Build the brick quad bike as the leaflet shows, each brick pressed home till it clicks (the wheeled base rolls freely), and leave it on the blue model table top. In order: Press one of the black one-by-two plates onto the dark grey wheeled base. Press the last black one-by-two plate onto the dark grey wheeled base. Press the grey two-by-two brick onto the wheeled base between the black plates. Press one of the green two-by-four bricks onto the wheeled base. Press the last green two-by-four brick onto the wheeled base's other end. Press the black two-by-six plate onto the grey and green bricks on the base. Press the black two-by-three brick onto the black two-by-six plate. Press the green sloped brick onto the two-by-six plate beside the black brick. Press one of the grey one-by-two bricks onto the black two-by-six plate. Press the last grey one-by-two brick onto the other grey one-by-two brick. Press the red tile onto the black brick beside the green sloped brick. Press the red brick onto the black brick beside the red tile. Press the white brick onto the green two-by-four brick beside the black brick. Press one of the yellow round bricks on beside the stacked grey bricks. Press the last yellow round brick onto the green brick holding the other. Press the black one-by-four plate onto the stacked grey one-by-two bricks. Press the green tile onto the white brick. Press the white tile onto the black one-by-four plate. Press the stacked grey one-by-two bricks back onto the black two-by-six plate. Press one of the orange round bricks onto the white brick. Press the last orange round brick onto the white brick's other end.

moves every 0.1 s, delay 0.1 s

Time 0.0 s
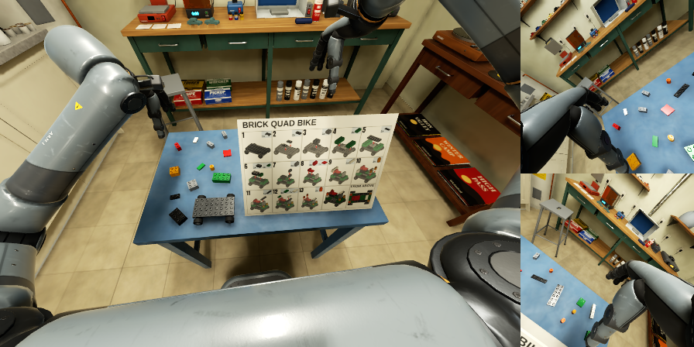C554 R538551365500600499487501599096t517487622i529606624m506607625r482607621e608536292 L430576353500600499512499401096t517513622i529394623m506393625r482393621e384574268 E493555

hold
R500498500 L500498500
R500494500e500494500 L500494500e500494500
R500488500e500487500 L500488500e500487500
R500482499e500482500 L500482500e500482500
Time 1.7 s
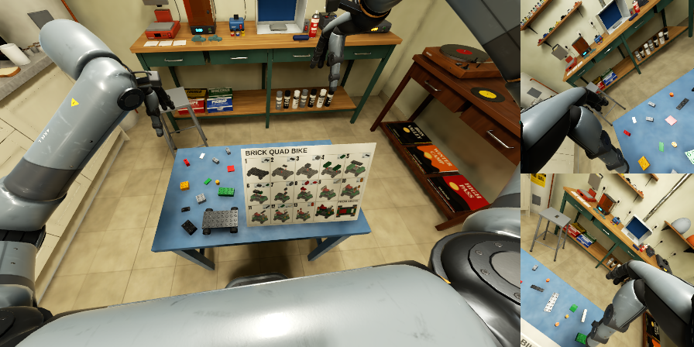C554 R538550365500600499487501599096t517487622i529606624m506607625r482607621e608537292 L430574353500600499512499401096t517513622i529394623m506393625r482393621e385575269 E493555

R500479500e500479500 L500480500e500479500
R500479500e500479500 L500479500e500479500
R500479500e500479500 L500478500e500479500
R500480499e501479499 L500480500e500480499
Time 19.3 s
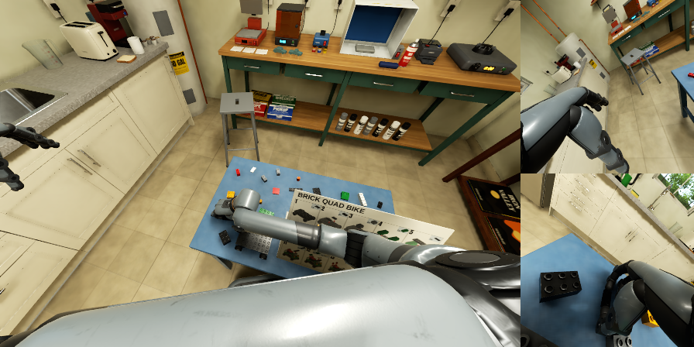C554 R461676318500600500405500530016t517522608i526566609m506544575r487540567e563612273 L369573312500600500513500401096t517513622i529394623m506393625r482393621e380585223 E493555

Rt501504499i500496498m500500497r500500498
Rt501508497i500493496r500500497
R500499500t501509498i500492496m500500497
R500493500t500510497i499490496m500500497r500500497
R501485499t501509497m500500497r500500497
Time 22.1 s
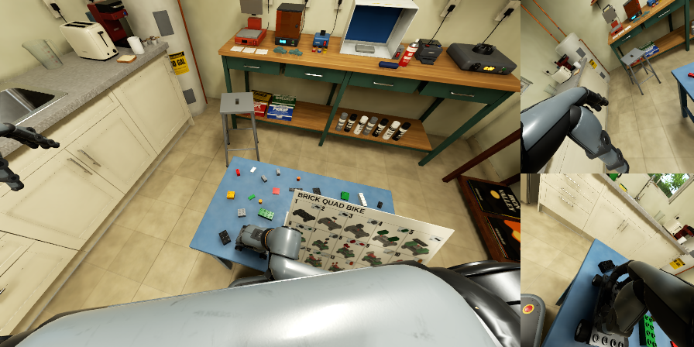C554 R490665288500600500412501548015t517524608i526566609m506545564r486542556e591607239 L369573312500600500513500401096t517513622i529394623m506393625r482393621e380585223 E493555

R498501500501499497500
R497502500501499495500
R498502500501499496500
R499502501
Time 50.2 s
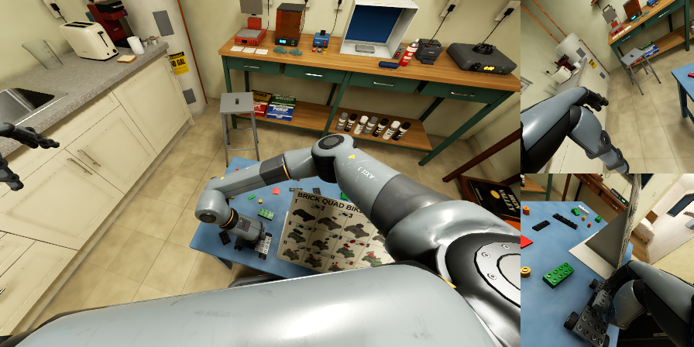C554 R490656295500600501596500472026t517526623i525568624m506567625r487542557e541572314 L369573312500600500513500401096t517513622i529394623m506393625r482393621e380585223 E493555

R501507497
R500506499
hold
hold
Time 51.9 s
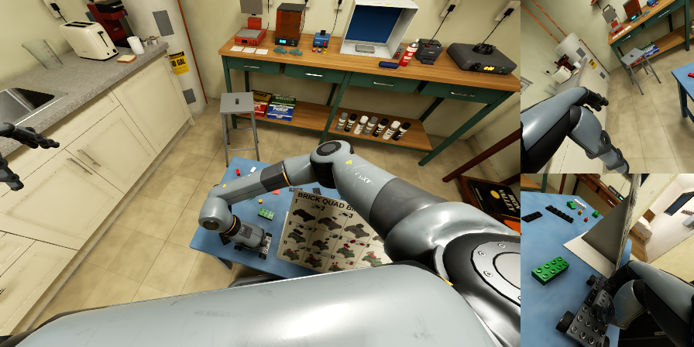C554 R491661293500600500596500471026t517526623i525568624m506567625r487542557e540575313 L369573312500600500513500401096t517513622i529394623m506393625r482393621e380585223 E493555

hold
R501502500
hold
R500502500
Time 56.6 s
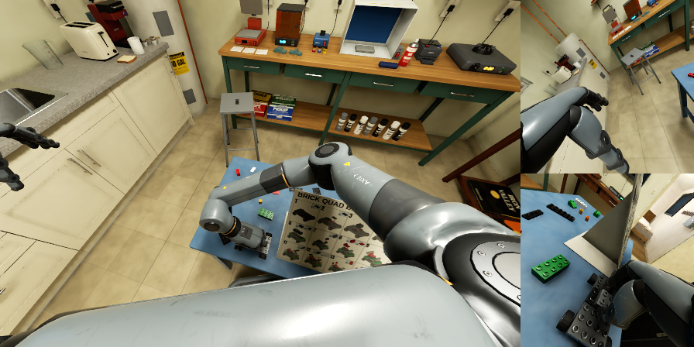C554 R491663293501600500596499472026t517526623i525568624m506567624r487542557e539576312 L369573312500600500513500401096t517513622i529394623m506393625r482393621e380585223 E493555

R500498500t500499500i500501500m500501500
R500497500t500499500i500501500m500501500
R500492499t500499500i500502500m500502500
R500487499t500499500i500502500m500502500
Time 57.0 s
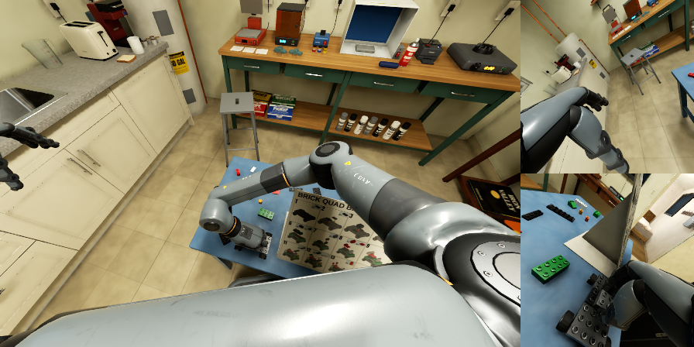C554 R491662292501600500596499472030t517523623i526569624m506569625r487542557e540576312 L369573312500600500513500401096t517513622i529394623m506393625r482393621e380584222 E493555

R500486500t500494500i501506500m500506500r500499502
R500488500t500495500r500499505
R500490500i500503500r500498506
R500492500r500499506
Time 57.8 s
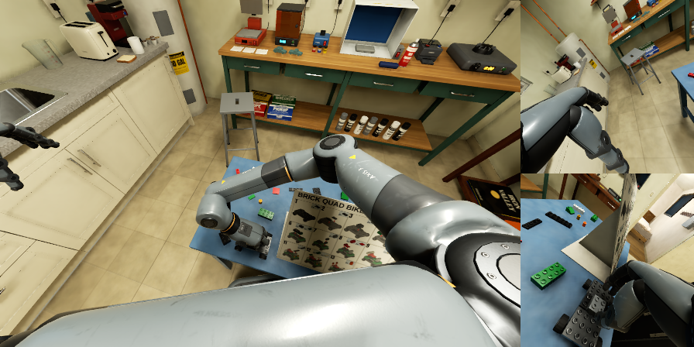C554 R491655292501600500596499472041t516518623i526575624m506575625r487540565e541572314 L369573312500600500513500401096t517513622i529394623m506393625r482393621e380585223 E493555

R501500502t500497501i500504501m500503500
R504501509t500492501i501509501m500509500
R508502518500501500500t500487500i501513500m500514500
R514504529500504500500t500486500i501514500m500514500
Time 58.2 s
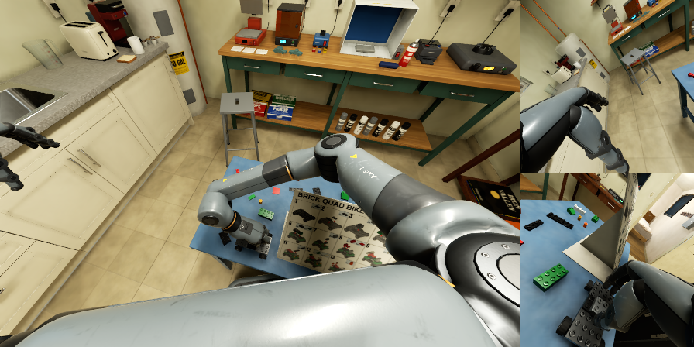C554 R492655295501600500596499472052t516513624i527581625m506581625r487540567e542572314 L369573312500600500513500401096t517513622i529394623m506393625r482393621e380585223 E493555

R518506539500506501500
R520508544500506501500
R520509543500506500500
R516510535501505500500
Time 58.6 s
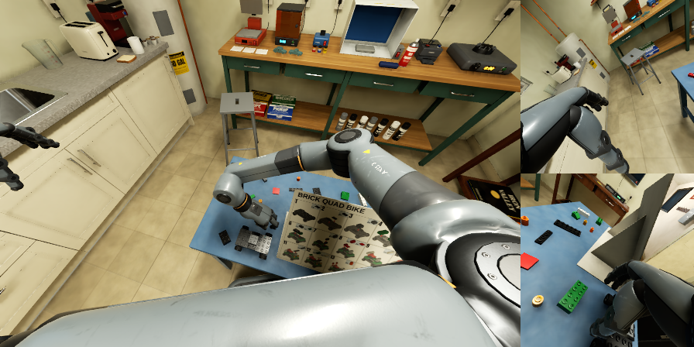C554 R500658311500600499593499464075t516501624i528593625m506592625r487540567e549569316 L369573312500600500513500401096t517513622i529394623m506393625r482393621e380585223 E493555

R511511526501503500500
R506511514
R502510505
R501507501
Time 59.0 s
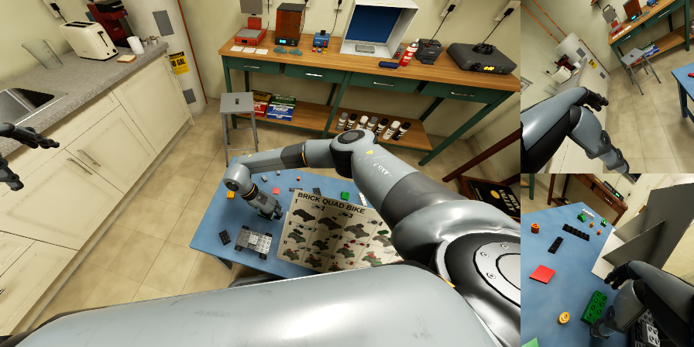C554 R504663321501600500592499460076t516501624i528593625m506592625r487540567e551570316 L369573312500600500513500401096t517513622i529394623m506393625r482393621e380585223 E493555

R500504500
R500502500
hold
hold
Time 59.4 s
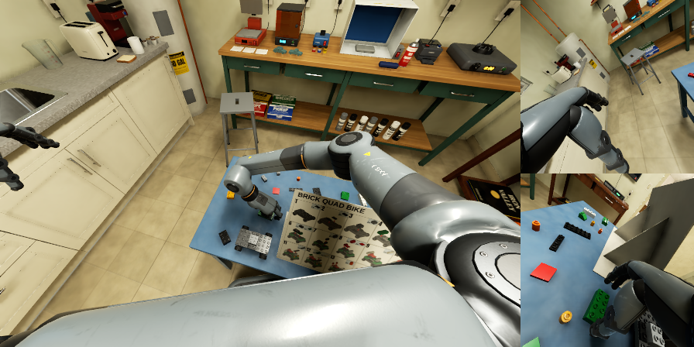C554 R504664321500600500592500460076t516501624i528593625m506592625r487540567e550571315 L369573312500600500513500401096t517513622i529394623m506393625r482393621e380585223 E493555

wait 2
R500507499500500501500
R500513499
R500514499
R500511500
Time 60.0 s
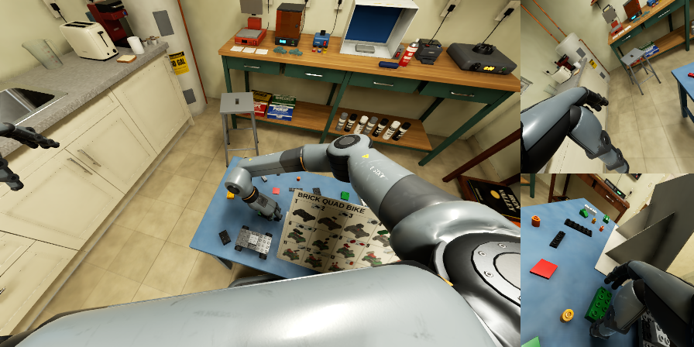C554 R504668321500600500592500460076t516501624i528593625m506592625r487540567e550572315 L369573312500600500513500401096t517513622i529394623m506393625r482393621e380585223 E493555

R500507500
R500504500
hold
hold
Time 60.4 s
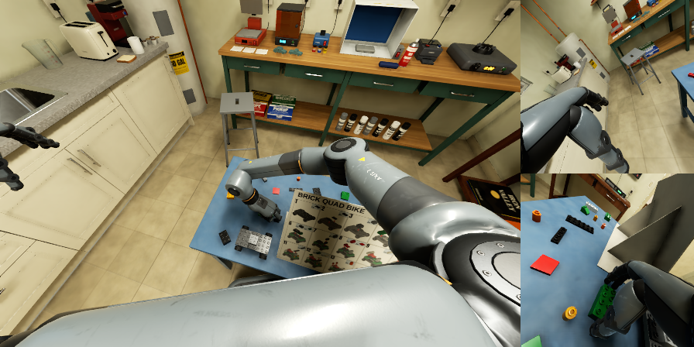C554 R504671321500600500592500460076t516501624i528593625m506592625r487540567e548574314 L369573312500600500513500401096t517513622i529394623m506393625r482393621e380585223 E493555

hold
Rt501503500i500497500m500495500
hold
Ri500497500m500495500
Rt500503500i500497500m500495500
Ri500497500m500495500
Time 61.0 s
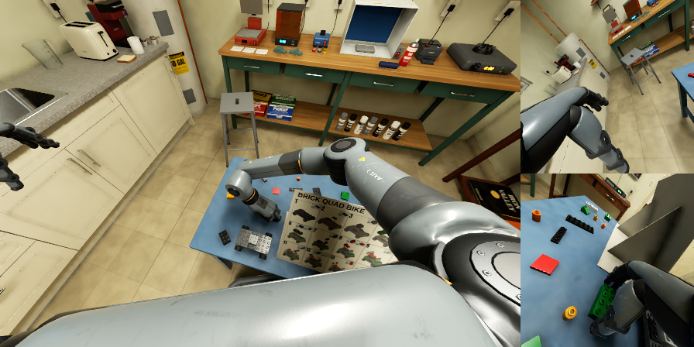C554 R504671321500600500592500460069t517503624i527590625m506588625r487540567e548574314 L369573312500600500513500401096t517513622i529394623m506393625r482393621e380585223 E493555

Rt500503500i500497500m500495500
Rt500503500i500497500m500495500
Rt500498500i500497500m500500499
Ri500497500
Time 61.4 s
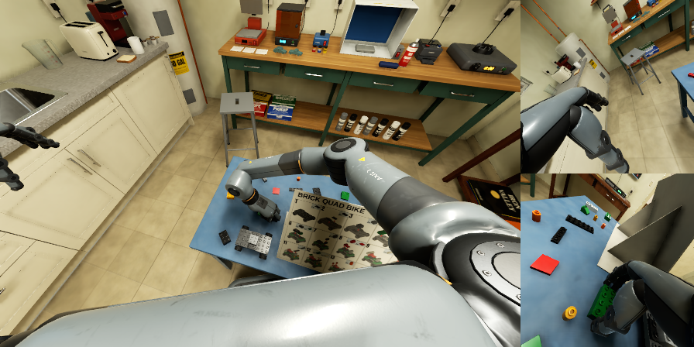C554 R504671321500600500592500460063t517505624i527586625m506583625r487540567e548574314 L369573312500600500513500401096t517513622i529394623m506393625r482393621e380585223 E493555

Ri500496500m500501500
Rt500498500i500496500
Ri500496500
Ri500495500
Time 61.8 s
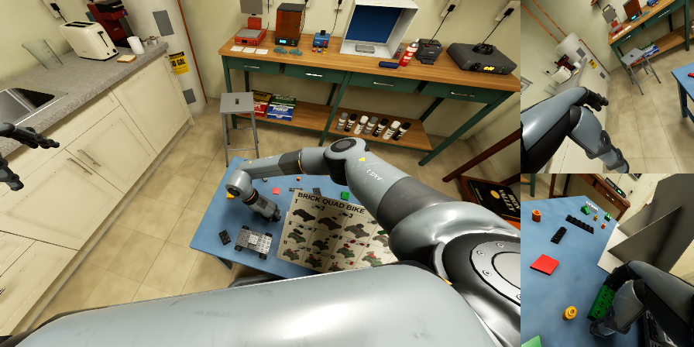C554 R504671321500600500592500460064t517503624i527582625m506584625r487540567e548574314 L369573312500600500513500401096t517513622i529394623m506393625r482393621e380585223 E493555

Rt500498500i500495500
Rt500505500i500498499m500497499
Rt501519500i500494499m500491498r500500498
Rt502531498i499489498m500486497r500500497
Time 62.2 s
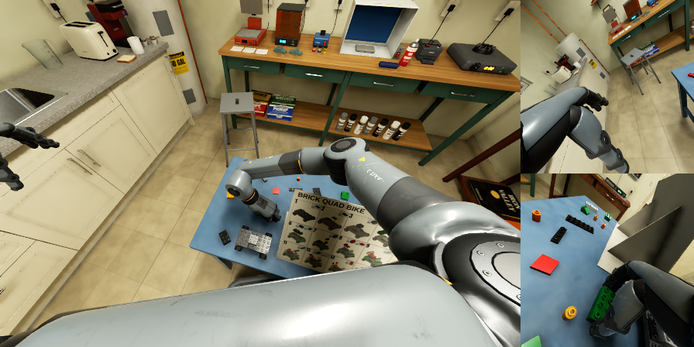C554 R504671321500600500592500460062t517502624i526579625m506582624r487540567e548574314 L369573312500600500513500401096t517513622i529394623m506393625r482393621e380585223 E493555

Rt502531497i499485498m500487497
R500496500t502532496i499482497m500485497r500500497
R500489500i499481497r500500497
R498481498500497500500
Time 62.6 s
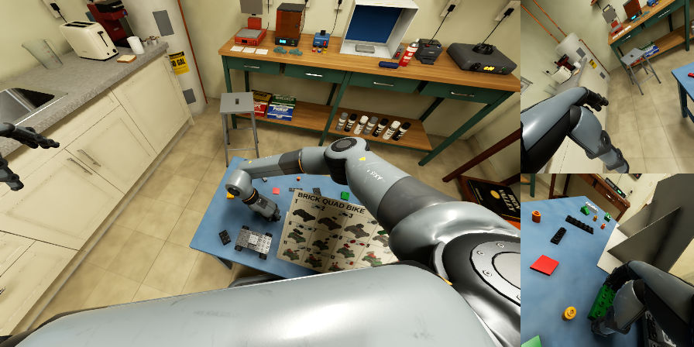C554 R504670321500600500592500460058t516506624i527580625m506580624r487540563e548574314 L369573312500600500513500401096t517513622i529394623m506393625r482393621e380585223 E493555

R494477493500491500500t503532496r500500497
R490479489500484500500
R488486488500478499500e491491503
R487492487500474499500r500501498
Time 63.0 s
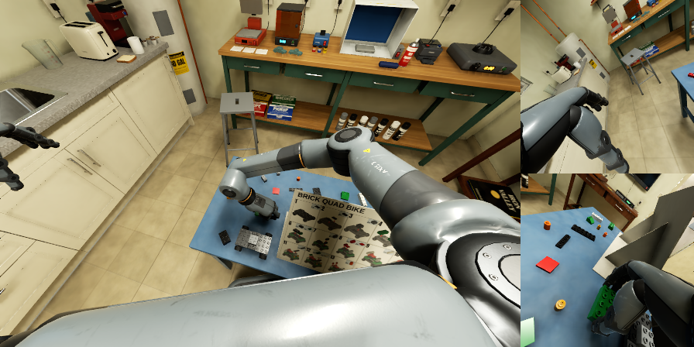C554 R501662318499600500596501473058t516505624i526579625m506580624r487540560e549568316 L369573312500600500513500401096t517513622i529394623m506393625r482393621e380585223 E493555

R487495487500472499500
R488495487500472500500
R488496487500472500500r500501499
R488496487500472500500
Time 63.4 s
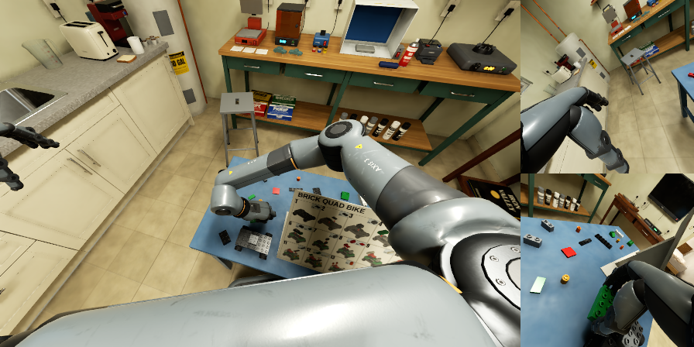C554 R496658312500600500598500518058t516505624i526579625m506580624r487541558e543565317 L369573312500600500513500401096t517513622i529394623m506393625r482393621e380584223 E493555

R487496487500473500500
R488497487500473499500t504532496r500501499
R488497487500473499500
R488497487500473500500
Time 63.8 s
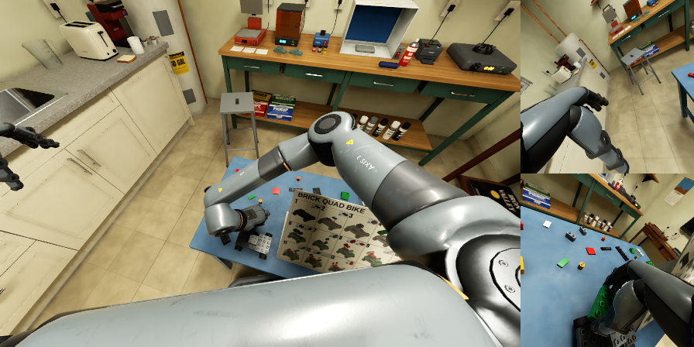C554 R491657307500600500583500556058t516505624i526579625m506580624r486542557e537560317 L369573312500600500513500401096t517513622i529394623m506393625r482393621e380584223 E493555

R487497487500473500500
R487498487500473500500
R487498486500472500500
R487500486500475500500
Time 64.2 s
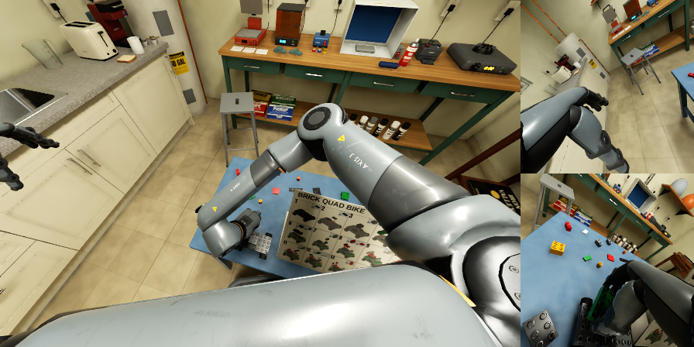C554 R485656301500600500554500584058t517505624i526579625m506579624r486543556e530556317 L369573312500600500513500401096t517513622i529394623m506393625r482393621e380584223 E493555

R487503486500480500500
R489506489500487500500
R494507494
R498507498500499501500e499507498
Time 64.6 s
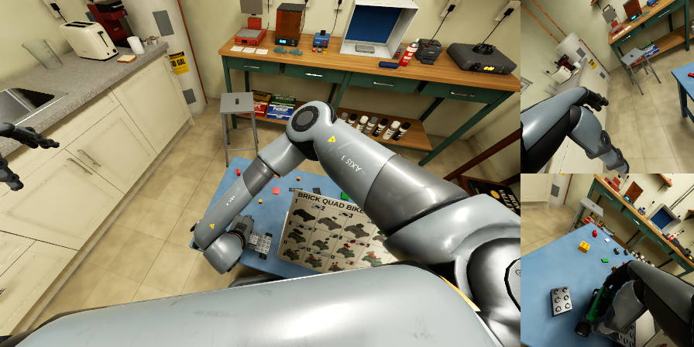C554 R480658296501600500530500595058t517505624i526579625m506579624r486543556e524553315 L369573312500600500513500401096t517513622i529394623m506393625r482393621e380584223 E493555

R501505500e502507499
R501503500
hold
R500500500
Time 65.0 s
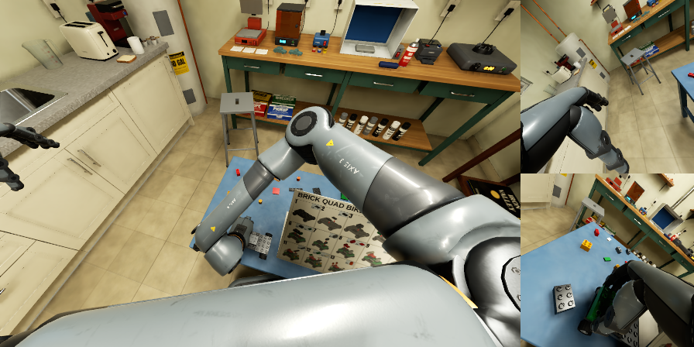C554 R480660296500600500530500595058t517505624i526579625m506579624r486543556e524556315 L369573312500600500513500401096t517513622i529394623m506393625r482393621e380585223 E493555

hold
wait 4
R501502502499499500500
R502503504497498500500
R502503503
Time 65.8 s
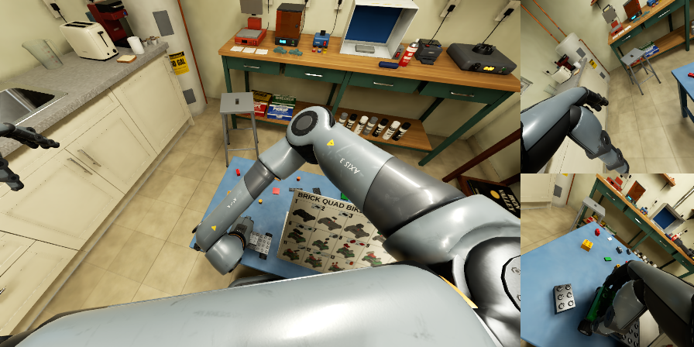C554 R480660297500600499529501596058t517505624i526579625m506579624r486543556e525556315 L369573312500600500513500401096t517513622i529394623m506393625r482393621e380585223 E493555

R501501501499499500500
R500501500
R500502500
R500503500
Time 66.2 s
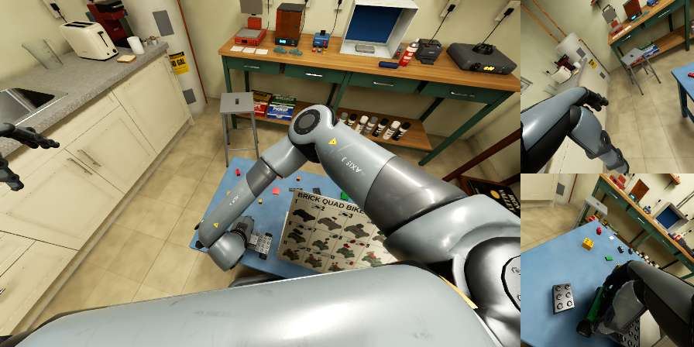C554 R480661297500600497528503596058t517505624i526579625m506579624r486543556e526555316 L369573312500600500513500401096t517513622i529394623m506393625r482393621e380585223 E493555

R500502500
R500502500
R500502500
hold
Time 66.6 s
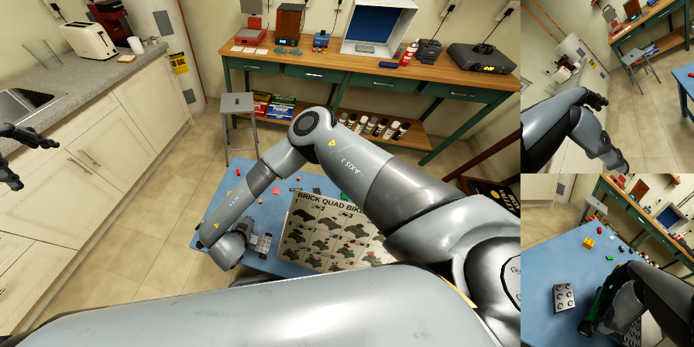C554 R480662297500600497528503596058t517505624i526579625m506579624r486543556e526556315 L369573312500600500513500401096t517513622i529394623m506393625r482393621e380585223 E493555

hold
R500503500
R500506500
R501507500
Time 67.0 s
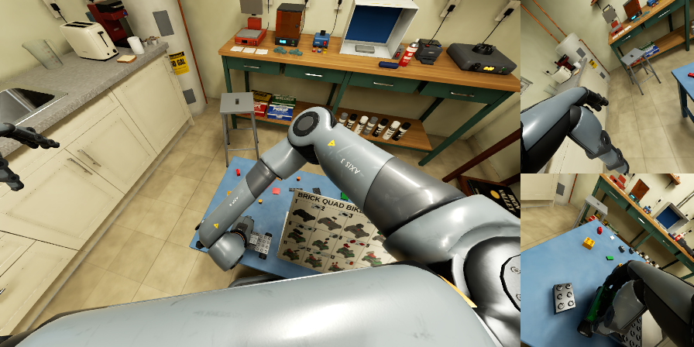C554 R480662297500600497528503596058t517505624i526579625m506579624r486543556e525556315 L369573312500600500513500401096t517513622i529394623m506393625r482393621e380585223 E493555

R501509499
R501511499
R501512500
Rt502533496i499483497
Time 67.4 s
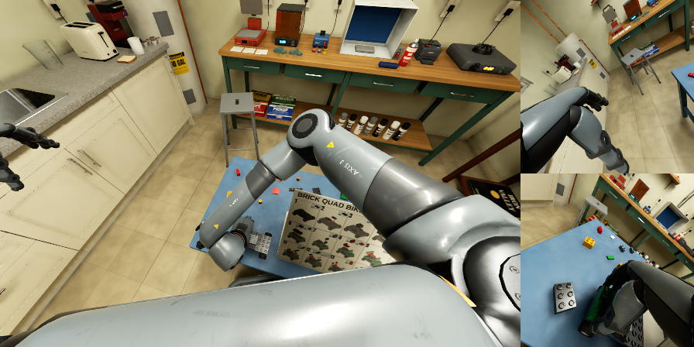C554 R480663298500600498528502596058t517505624i526579624m506579624r486543556e525557315 L369573312500600500513500401096t517513622i529394623m506393625r482393621e380585223 E493555

R501510499
hold
hold
R501498499
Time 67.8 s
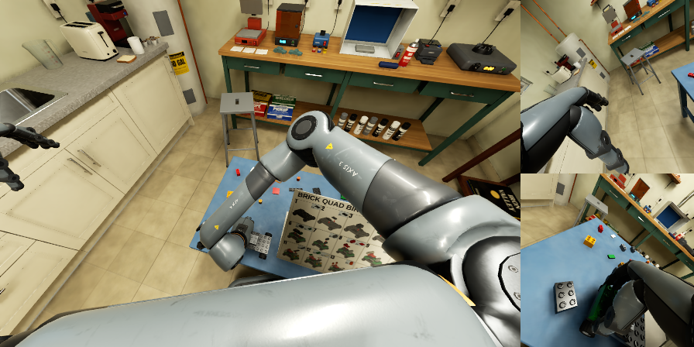C554 R480665297500600497528503596058t516505624i526579624m506579624r486543556e525558315 L369573312500600500513500401096t517513622i529394623m506393625r482393621e380585223 E493555

R501493499
R500491500
R500493501
R502496506
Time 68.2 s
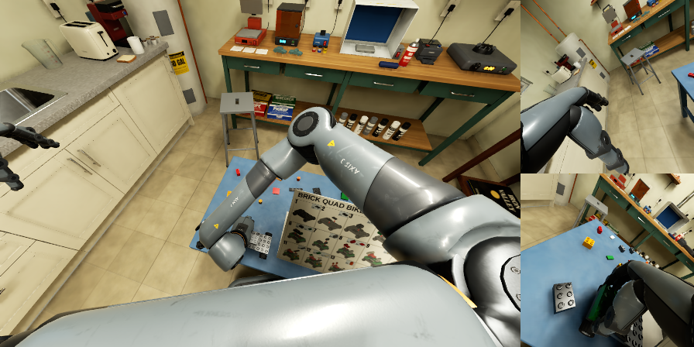C554 R480662297500600497528503596058t516505624i526579624m506579624r486543556e525556315 L369573312500600500513500401096t517513622i529394623m506393625r482393621e380585222 E493555

R503498512
R503498521
R502499527
R499499530
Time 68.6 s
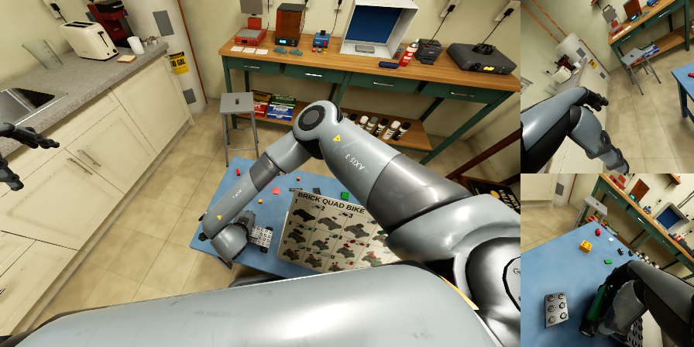C554 R481661304500600497528503596058t516505624i526579624m506579624r486543556e528554317 L369573312500600500513500401096t517513622i529394623m506393625r482393621e380585223 E493555

R495499532
R490499529
R486499525
R485500517
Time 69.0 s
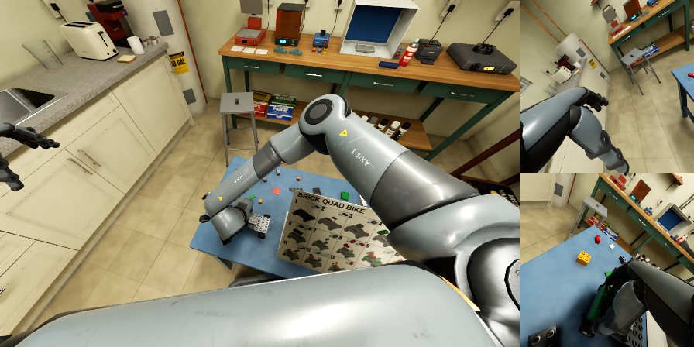C554 R479661315500600497528503596058t516505624i526579624m506579624r486543556e530552318 L369573312500600500513500401096t517513622i529394623m506393625r482393621e380585223 E493555

R487500511
R491501505
R494502502
R497502500
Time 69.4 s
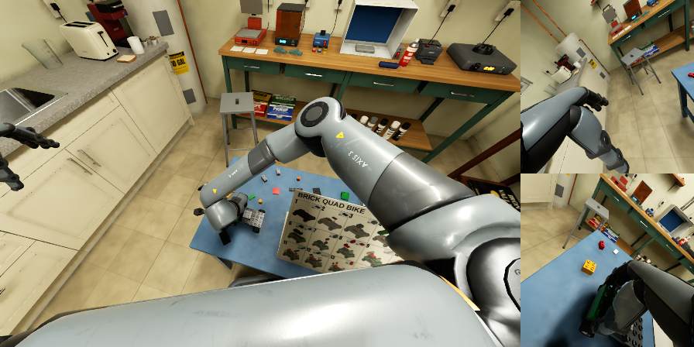C554 R474662321500600497528503596058t516505624i526579624m506579624r486543556e529553317 L369573312500600500513500401096t517513622i529394623m506393625r482393621e380585223 E493555

R500502501
R501502500
hold
hold
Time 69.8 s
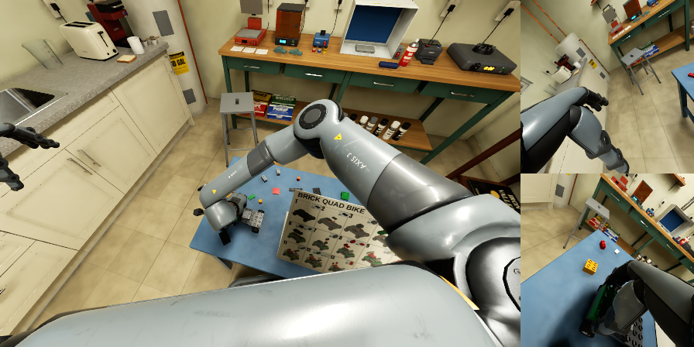C554 R473663321500600497528503596058t516505624i526579624m506579624r486543556e528553317 L369573312500600500513500401096t517513622i529394623m506393625r482393621e380585223 E493555

hold
R500501500500500498500
R499503500500500497500
R499504500500500497500
R499504500500500498500
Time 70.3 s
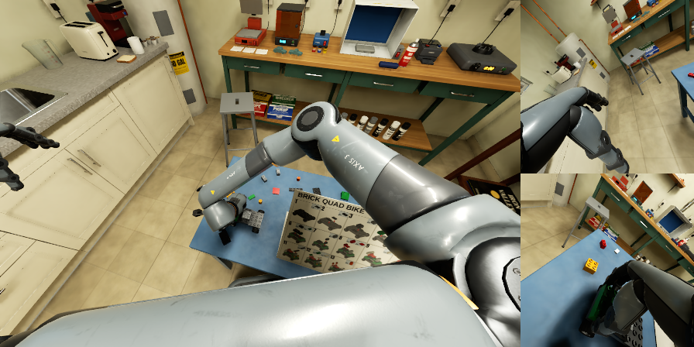C554 R473664321502600497528502596058t516505624i526579624m506579624r486543556e527554316 L369573312500600500513500401096t517513622i529394623m506393625r482393621e380585223 E493555

hold
R501500500500500499500
hold
hold
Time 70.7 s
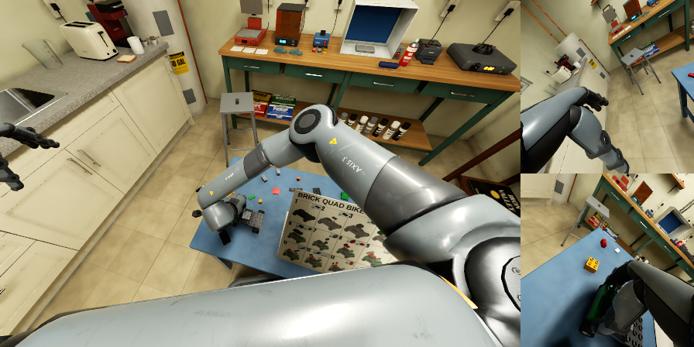C554 R473665321504600497528502596058t516505624i526579624m506579624r486543556e526555316 L369573312500600500513500401096t517513622i529394623m506393625r482393621e380585223 E493555

Rt503525498i499488498m500489497
R500500500t501509500i500496499m500496499
Rt500499500i500501500m500501500
R500501500i500501500m500501500
Rt500499500i500502500m500502500
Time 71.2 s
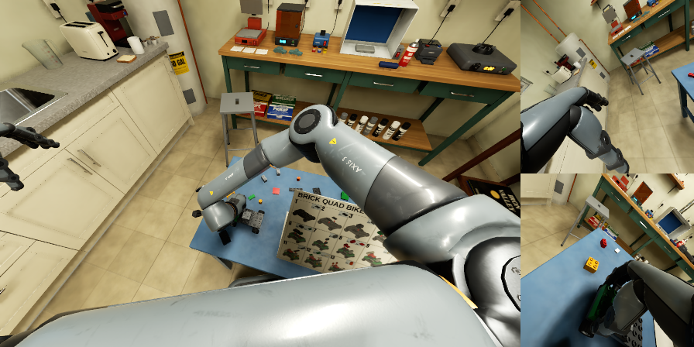C554 R473665321504600497528502596060t516504624i527580624m506580624r486543556e526555316 L369573312500600500513500401096t517513622i529394623m506393625r482393621e380585223 E493555

Rt500498500i500502500m500502500
Rt500495500i501507500m500507500r500499502
Rt500493500i501511500m500511500r500499505
Rt500496500r500498506
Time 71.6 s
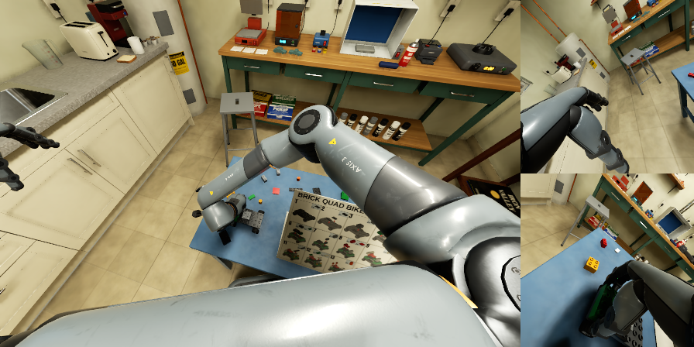C554 R473665321504600497528502596067t516500624i527583624m506583624r486543557e526556316 L369573312500600500513500401096t517513622i529394623m506393625r482393621e380585223 E493555

Rt501501500r500498506
Rt501504500r500499505
Rt501504500r500500504
R500498500
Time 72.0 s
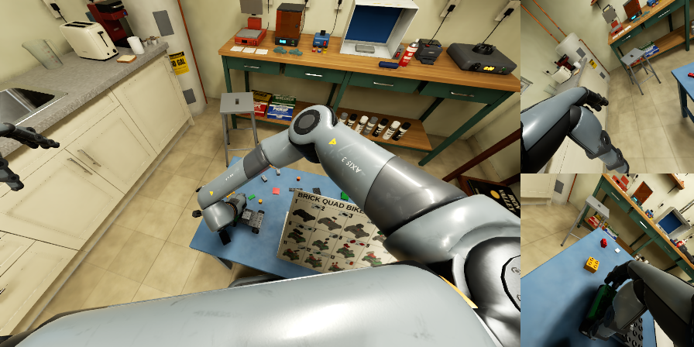C554 R473665321504600497528502596078t517498624i528592624m506592624r487540564e526556315 L369573312500600500513500401096t517513622i529394623m506393625r482393621e380585223 E493555

R500492500t500501500
R500483500
R501471500500501500500
R503462501500504500500
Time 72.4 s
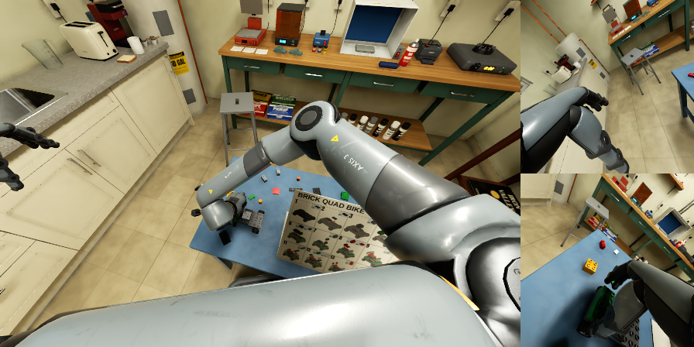C554 R473661321504600497528501596076t517501624i528592624m506592624r487540566e526553316 L369573312500600500513500401096t517513622i529394623m506393625r482393621e380585223 E493555

R513455508500512501500
R526454515500519501500e530474509
R540468523500523501500
R551484530500525500500
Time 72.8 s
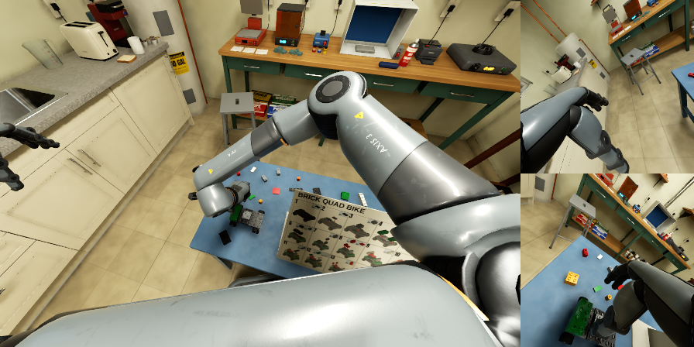C554 R479643324503600497543501590076t517501624i528592624m506592624r487541566e535541320 L369573312500600500513500401096t517513622i529394623m506393625r482393621e380585223 E493555

R556495533500525500500
R558499532501525500500
R559500525501525500500
R562500518501525500500
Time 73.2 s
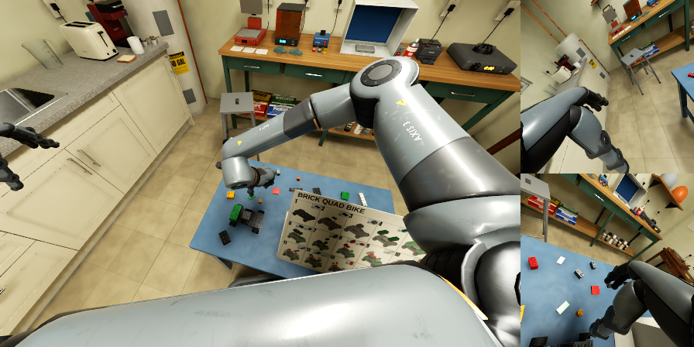C554 R501639337501600497573501569076t517501624i528592624m506592624r487541567e552537321 L369573312500600500513500401096t517513622i529394623m506393625r482393621e380585222 E493555

R563500508501525500500
R564500499500524500500
R565500492500524500500
R563500488501524499500
